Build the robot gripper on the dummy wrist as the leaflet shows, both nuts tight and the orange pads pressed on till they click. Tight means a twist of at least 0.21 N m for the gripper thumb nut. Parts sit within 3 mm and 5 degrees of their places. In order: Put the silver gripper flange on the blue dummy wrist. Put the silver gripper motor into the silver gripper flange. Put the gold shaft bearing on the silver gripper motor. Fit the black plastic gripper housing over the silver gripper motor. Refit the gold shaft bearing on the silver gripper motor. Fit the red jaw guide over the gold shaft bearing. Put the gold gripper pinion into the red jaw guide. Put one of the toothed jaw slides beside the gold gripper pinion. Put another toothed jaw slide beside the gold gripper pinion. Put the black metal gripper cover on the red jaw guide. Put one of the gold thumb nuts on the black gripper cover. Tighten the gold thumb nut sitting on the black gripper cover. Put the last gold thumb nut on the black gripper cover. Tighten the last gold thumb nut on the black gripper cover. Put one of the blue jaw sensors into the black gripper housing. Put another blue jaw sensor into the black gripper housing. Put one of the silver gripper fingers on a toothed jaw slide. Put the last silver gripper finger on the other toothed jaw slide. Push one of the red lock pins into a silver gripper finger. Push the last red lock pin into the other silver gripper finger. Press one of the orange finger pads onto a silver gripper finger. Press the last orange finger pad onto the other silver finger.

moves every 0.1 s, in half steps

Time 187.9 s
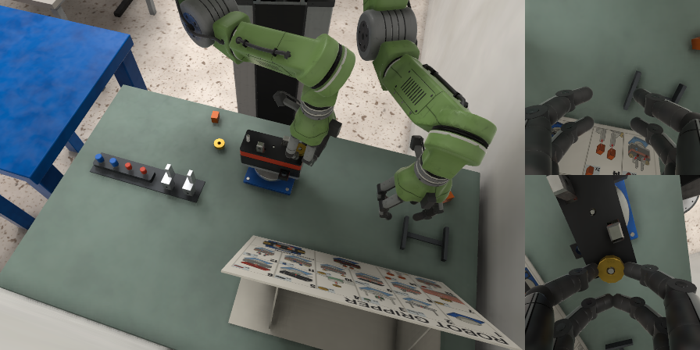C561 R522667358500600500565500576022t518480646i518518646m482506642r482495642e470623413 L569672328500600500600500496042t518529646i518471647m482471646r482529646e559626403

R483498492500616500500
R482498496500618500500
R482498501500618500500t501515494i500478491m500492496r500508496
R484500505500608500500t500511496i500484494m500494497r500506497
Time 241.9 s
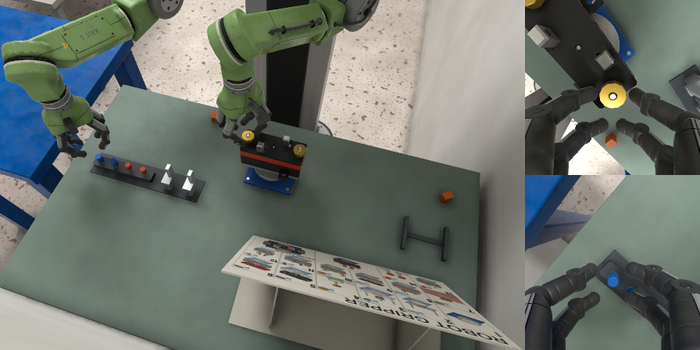C561 R394680373500600500588500548029t519477646i518522646m482522647r482477647e440624436 L486667373500600500424500435034t518525647i518475647m482486644r482514643e542622423

L493500487500384500500m500489503r500510503
L495500484500384500500t500497500i500503500m500500502r500500502
L498498483500384500500t500492500i500509500m500503501
L501498486500392500500t500495500i500507500
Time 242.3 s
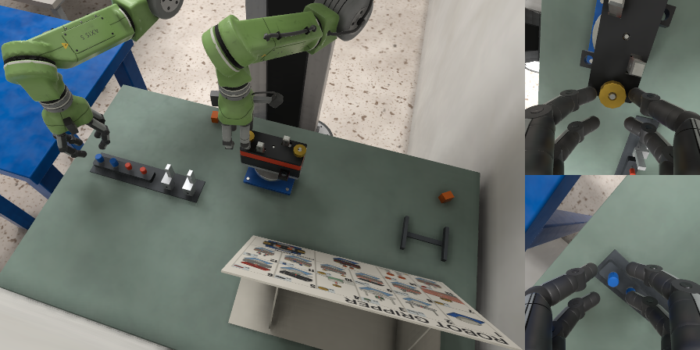C561 R394680373500600500588500548029t519477646i518522646m482522647r482477647e439624436 L485667370500600501503501400030t518523647i518476647m482479647r482521647e539625420

L505498491499432502500t500495500i500505500m500505500r500495500
L503500500499486502500t500497499i500504499m500504499r500496499
L503500510500548500500t500491497i500513496m500512496r500488496
L502500517500594500500t500485494i500522491m500518492r500481492
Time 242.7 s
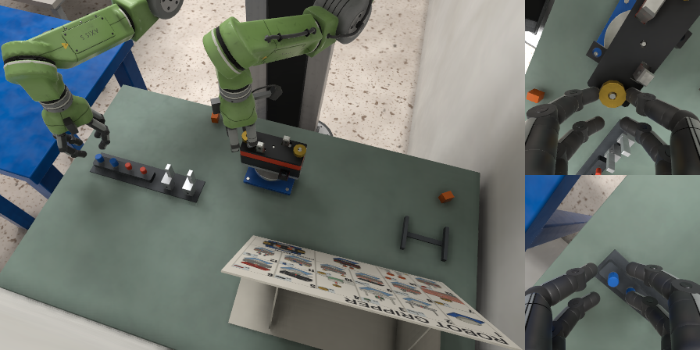C561 R394680373500600500588500548029t519477646i518522646m482522647r482477647e440624436 L485667369500600500517500401024t518520647i518480647m482485646r482515646e539626420

L504500518500612500500t500484493i500524490m500519491r500481491
L508498519498616499500t500483493i500524490m500513494r500487494
L512498517500618500500t500484494i500523491m500509496r500491496
L515498514500618500500t500485495i500522492m500508497r500492497
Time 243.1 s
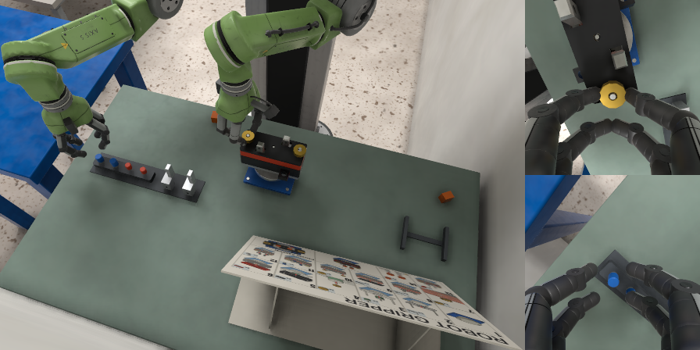C561 R394680373500600500588500548029t519477646i518522646m482522647r482477647e439624436 L486667373500600500435501424022t518519646i518481647m482494642r482506642e542623422

L517498511500616500500i500521492
L519498508500616500500m500507497r500493497
L520500503500616500500t500486495i500519492m500506497r500494497
L518500499500608500500t500490496i500514495m500504498r500496498
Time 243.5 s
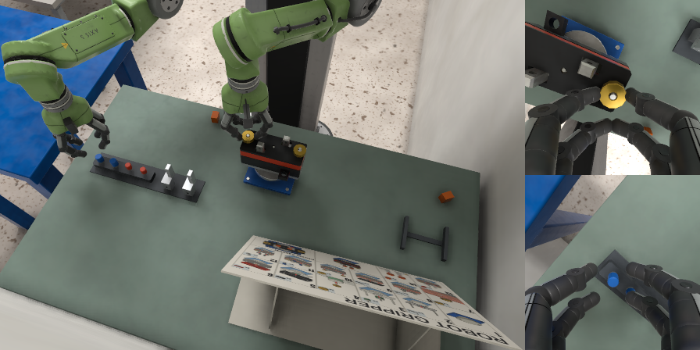C561 R394680373500600500588500548029t519477646i518522646m482522647r482477647e439624436 L489667374501600500400501503022t519519647i518481647m482494642r482506643e545620425

L513498500500568500500t500497499i500505499m500501500r500499500
L504496501500516500500t500501500i500499500m500499500r500501500
L493498502500454500500t500501500m500499500r500501500
L486498502500406500500t500501500i500498500m500498500r500502500
